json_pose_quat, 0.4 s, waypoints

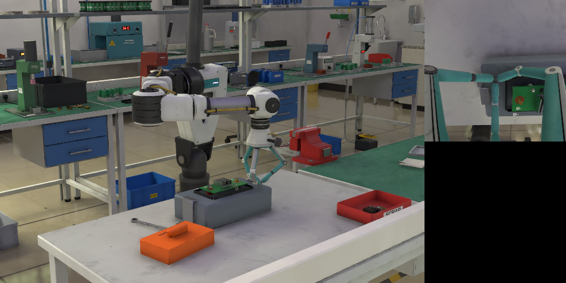R 462 -164 73, 0 1 -100, -63 -78 0, 9, tips 0 -11 166, 10 5 167, -10 5 167. Base. Camera 1605 -1598 671, -67 71 -23, 73 68 -1
{"arm": {"position": [0.462, -0.164, 0.073], "rotation": [0.003, -0.943, 0.333, 0.001], "gripper": 0.009, "thumb": [0.000, -0.011, 0.166], "index": [0.010, 0.005, 0.167], "middle": [-0.010, 0.005, 0.167]}, "base": [0.000, 0.000, 0.000]}

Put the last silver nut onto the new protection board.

{"arm": {"position": [0.414, -0.202, 0.097], "rotation": [0.000, -0.994, 0.113, -0.001], "gripper": 0.000, "thumb": [0.000, -0.009, 0.166], "index": [0.007, 0.004, 0.165], "middle": [-0.006, 0.004, 0.165]}}
